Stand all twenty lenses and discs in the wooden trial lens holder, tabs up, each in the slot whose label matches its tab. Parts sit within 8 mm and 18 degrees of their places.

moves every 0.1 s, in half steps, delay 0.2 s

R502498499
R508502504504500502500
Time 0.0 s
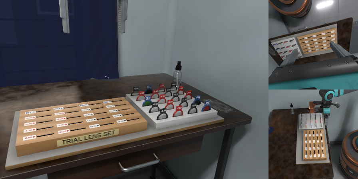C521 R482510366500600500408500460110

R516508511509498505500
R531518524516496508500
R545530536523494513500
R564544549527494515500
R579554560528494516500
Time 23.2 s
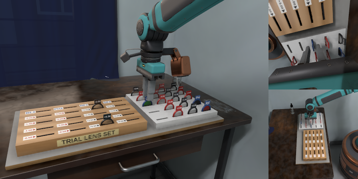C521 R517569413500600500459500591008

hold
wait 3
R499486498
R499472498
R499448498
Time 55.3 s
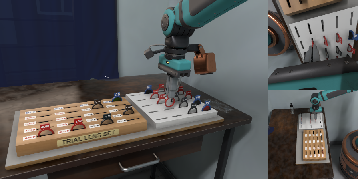C521 R535562408500600500459500591002

R377466472
R370484469
R367494469
R366498467
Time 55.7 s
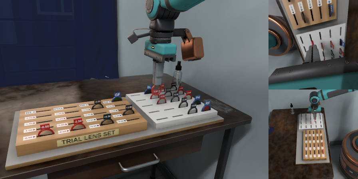C521 R520552405501600500459500591002

R364498468
R364498468
R366500470
R366500470
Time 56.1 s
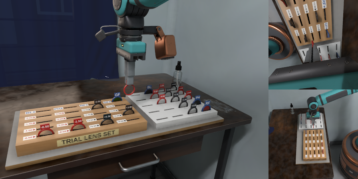C521 R498551400501600500459500591002

R370502469
R382502472
R398504476
R420506481
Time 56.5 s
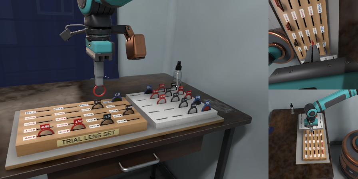C521 R476551395501600500459500591002

R439510487
R463508491
R481506495
hold
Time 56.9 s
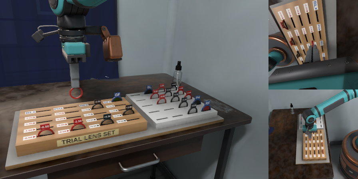C521 R460552392500600500459500591002

R499500498
hold
hold
hold
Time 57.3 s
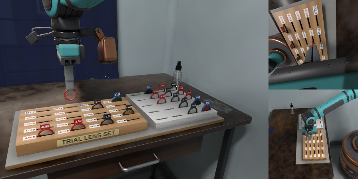C521 R458554391500600500459500591002

hold
R504496499
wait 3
R503498500
hold
hold
R502518499
R502538499
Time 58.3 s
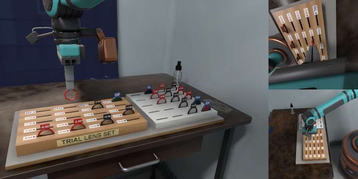C521 R458554391500600500459500591002

R502552499
R502550499
R503544500
R504538499
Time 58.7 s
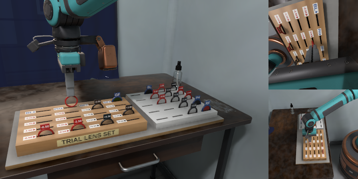C521 R458560391500600500459500591002

R503532500
R502526499
R502516499
hold
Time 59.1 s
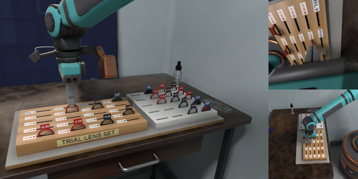C521 R458567391500600500459500591002

hold
R502500499500500500520
hold
hold
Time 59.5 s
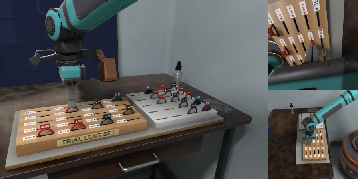C521 R458568391500600500459500591002

hold
R504494499
R504482499
R506468501
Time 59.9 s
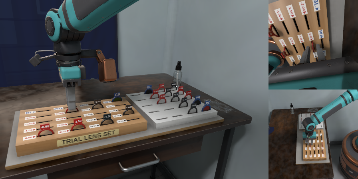C521 R458568391500600500459500591022

R523454507
R548450516
R583458529
R610472541
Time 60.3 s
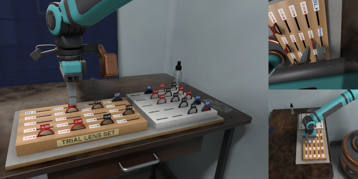C521 R459564392500600500459500591022

R626486549
R633494551
R636496552
R638498550
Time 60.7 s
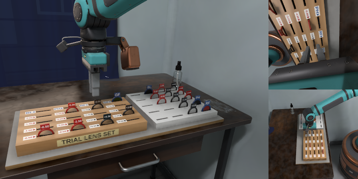C521 R477559399500600500459500591022

R638496550
R638498550
R636500552
R633502551
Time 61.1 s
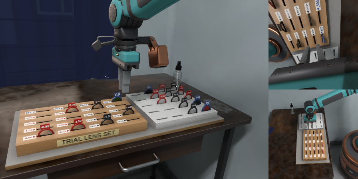C521 R499559407499600499459500591022

R621502545
R606506539
R582512530
R561516523
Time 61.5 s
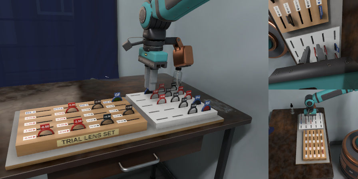C521 R520560415499600499459500591022

R537516515
R519510505
hold
hold
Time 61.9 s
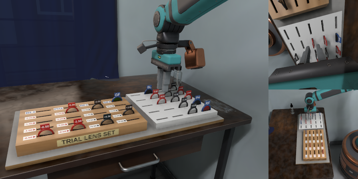C521 R530563419500600500459500591022

hold
hold
hold
R499500498
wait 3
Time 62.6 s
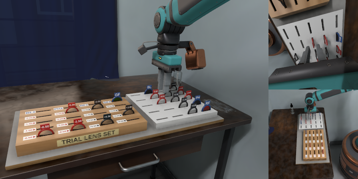C521 R530563419500600500459500591022

hold
R499518498
R499536498
R499540498
R500528497500500500478
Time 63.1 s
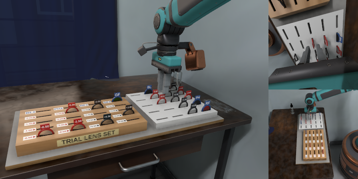C521 R530565419500600500459500591022

R500512497
R500502497
hold
hold
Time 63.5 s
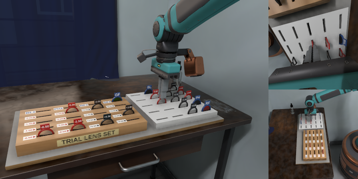C521 R530569419500600500459500591002

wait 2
R502484499
R500468497
R498442497
R489426493
R464418480
